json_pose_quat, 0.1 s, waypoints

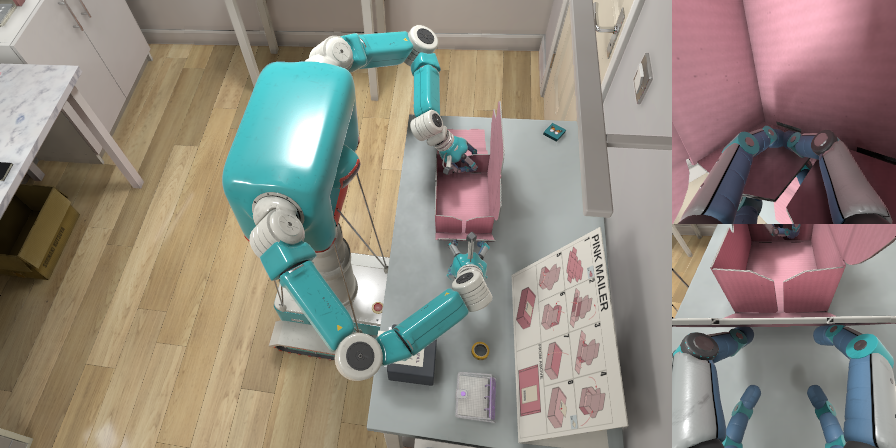R 459 -136 892, -7 75 -65, 75 -39 -53, 72, tips 0 -44 123, 43 0 123, 0 42 123, -42 0 123. L 449 199 825, 64 0 -77, -52 -73 -43, 1, tips 0 6 121, 6 0 122, 0 -8 122, -7 0 122. Base. Camera 425 -821 2160, -21 49 -85, 97 21 -12
{"right": {"position": [0.459, -0.136, 0.892], "rotation": [0.391, -0.823, -0.387, -0.142], "gripper": 0.072, "thumb": [0.000, -0.044, 0.123], "index": [0.043, 0.000, 0.123], "middle": [0.000, 0.042, 0.123], "ring": [-0.042, 0.000, 0.123]}, "left": {"position": [0.449, 0.199, 0.825], "rotation": [0.123, -0.876, 0.343, -0.317], "gripper": 0.001, "thumb": [0.000, 0.006, 0.121], "index": [0.006, 0.000, 0.122], "middle": [0.000, -0.008, 0.122], "ring": [-0.007, 0.000, 0.122]}, "base": [0.000, 0.000, 0.000]}

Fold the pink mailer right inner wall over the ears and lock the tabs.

{"right": {"position": [0.459, -0.129, 0.896], "rotation": [0.400, -0.820, -0.384, -0.142], "gripper": 0.078, "thumb": [0.000, -0.047, 0.123], "index": [0.050, 0.000, 0.123], "middle": [0.000, 0.046, 0.123], "ring": [-0.046, 0.000, 0.123]}, "left": {"position": [0.451, 0.200, 0.818], "rotation": [0.136, -0.871, 0.340, -0.328], "gripper": 0.000, "thumb": [0.000, -0.023, 0.094], "index": [-0.033, 0.000, 0.078], "middle": [0.000, 0.030, 0.079], "ring": [0.031, 0.000, 0.078]}, "base": [-0.001, 0.000, 0.000]}
